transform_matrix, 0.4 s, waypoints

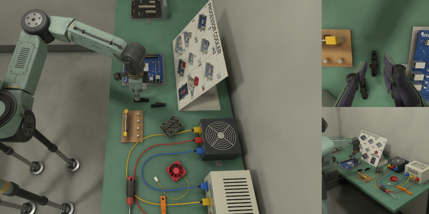R 620 219 862, -1 0 -100, -1 100 0, 32. Camera 668 -338 1745, 5 48 -87, 100 -4 3
matrix: -1.000 -0.005 -0.006 0.620 -0.005 1.000 0.001 0.219 0.006 0.001 -1.000 0.862; gripper: 0.032

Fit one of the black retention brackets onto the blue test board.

matrix: -1.000 0.000 0.002 0.634 0.000 1.000 0.004 0.214 -0.002 0.004 -1.000 0.846
